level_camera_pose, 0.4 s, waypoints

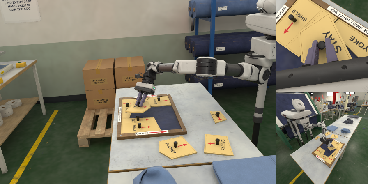R -30 567 1281, -41 75 -53, -79 0 61, 16. Base. Camera 647, -2 36 93, 100 7 0
R492642570459575447421500561016 B500500500

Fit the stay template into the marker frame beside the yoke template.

R494645590476575438407500537000
